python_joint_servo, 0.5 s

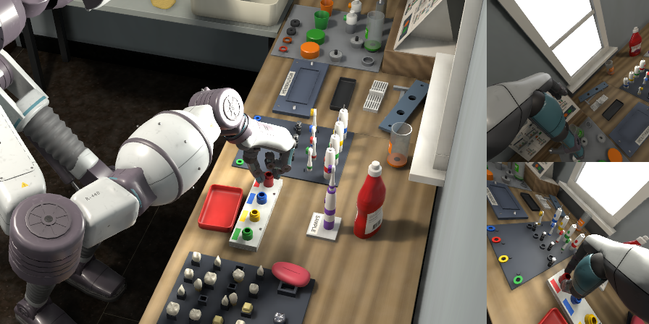R joints 111 27 -93 118 46 -63 53, 608 144 45, -1 0 -100, 69 73 0, 6, tips 21 38 153, 24 74 155, 9 55 80. L joints 20 66 56 113 77 -97 3, 513 653 318, 0 0 -100, -100 0 0, 119, tips 21 13 152, 30 -130 154, 6 -130 154. Torso joints 290. Camera 1278 -934 1269, -41 60 -68, 83 55 -2
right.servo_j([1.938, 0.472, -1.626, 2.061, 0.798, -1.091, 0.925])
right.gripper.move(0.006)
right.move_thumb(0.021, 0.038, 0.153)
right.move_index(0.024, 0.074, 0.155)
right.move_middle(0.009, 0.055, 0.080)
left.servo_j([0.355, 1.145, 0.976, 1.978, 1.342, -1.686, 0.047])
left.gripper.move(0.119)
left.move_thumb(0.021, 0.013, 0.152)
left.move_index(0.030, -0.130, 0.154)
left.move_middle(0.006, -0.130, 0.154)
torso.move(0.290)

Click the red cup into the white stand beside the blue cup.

right.servo_j([1.924, 0.471, -1.631, 2.054, 0.781, -1.085, 0.924])
right.gripper.move(0.000)
right.move_thumb(0.023, 0.055, 0.148)
right.move_index(0.027, 0.057, 0.149)
